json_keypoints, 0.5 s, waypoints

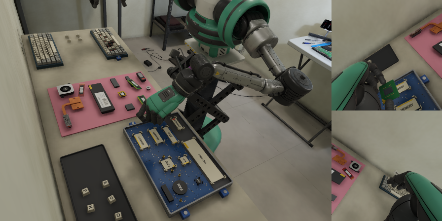R 489 -86 290, 0 0 -100, 100 0 0, 96, tips 15 -12 123, 21 106 124, 4 106 125, -13 107 122, -28 104 102. L 497 390 115, 0 -11 -99, -100 -6 1, 20, tips 16 -22 107, 17 -69 108, 6 -45 63, -11 -42 56, -22 -42 51. Base. Camera 749 826 620, -41 -61 -67, -89 44 14
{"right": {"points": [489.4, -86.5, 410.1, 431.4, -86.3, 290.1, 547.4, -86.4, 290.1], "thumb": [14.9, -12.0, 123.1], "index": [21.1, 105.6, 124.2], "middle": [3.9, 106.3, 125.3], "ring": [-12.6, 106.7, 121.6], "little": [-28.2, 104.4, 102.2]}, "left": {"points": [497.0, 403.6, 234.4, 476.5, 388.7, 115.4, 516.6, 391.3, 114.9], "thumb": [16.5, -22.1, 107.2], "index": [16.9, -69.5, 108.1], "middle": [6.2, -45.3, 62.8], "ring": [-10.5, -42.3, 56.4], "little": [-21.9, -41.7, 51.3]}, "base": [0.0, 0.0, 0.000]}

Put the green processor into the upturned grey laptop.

{"right": {"points": [489.5, -86.3, 410.6, 431.4, -86.2, 290.7, 547.4, -86.3, 290.6]}, "left": {"points": [497.0, 515.6, 204.4, 484.0, 501.0, 85.3, 508.7, 502.6, 85.0], "thumb": [16.6, -27.7, 105.0], "index": [17.9, -62.2, 105.6], "middle": [6.2, -43.9, 64.0], "ring": [-10.7, -42.6, 56.1], "little": [-21.4, -41.3, 52.0]}}
